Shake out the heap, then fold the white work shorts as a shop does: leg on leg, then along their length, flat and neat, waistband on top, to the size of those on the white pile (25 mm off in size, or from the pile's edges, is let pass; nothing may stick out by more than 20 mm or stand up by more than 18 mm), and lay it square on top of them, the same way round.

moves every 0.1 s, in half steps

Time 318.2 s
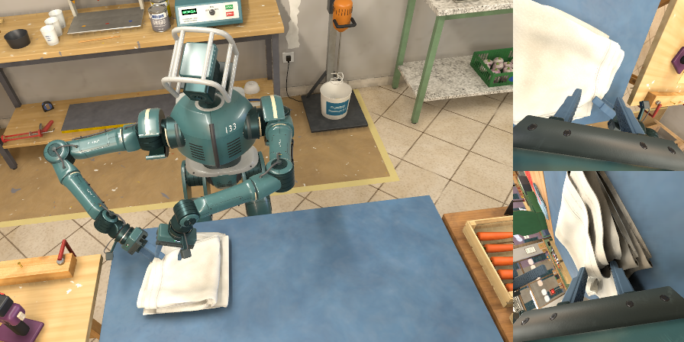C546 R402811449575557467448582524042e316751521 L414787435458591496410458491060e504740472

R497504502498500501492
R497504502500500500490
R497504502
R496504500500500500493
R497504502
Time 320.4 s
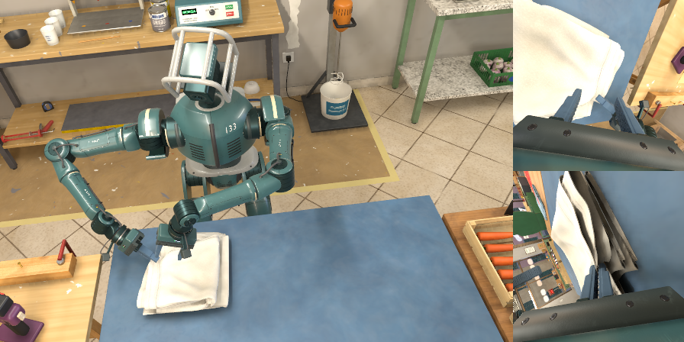C546 R397814450575557466448582523004e315752524 L414787435458591496410458491060e504740472

R486500500501502502500
R486500500
R487500499
R487502499502502499500
R486502500
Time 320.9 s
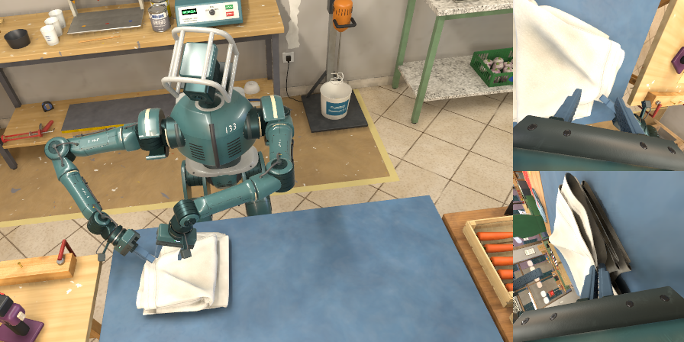C546 R394815449574558466448581525004e315752526 L414787435458591496410458491060e504740472

R486500500
R486500500501502502500
R487500499
R487500499
R487500499500502500500
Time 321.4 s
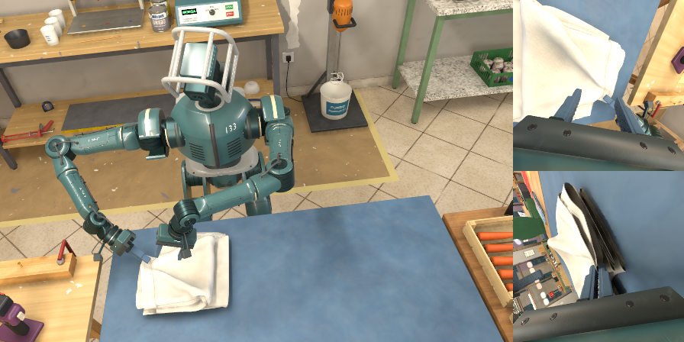C546 R390815449573559465447581526004e315752528 L414787435458591496410458491060e504740472

R488500500
R490500499
R493502500
hold
hold
hold
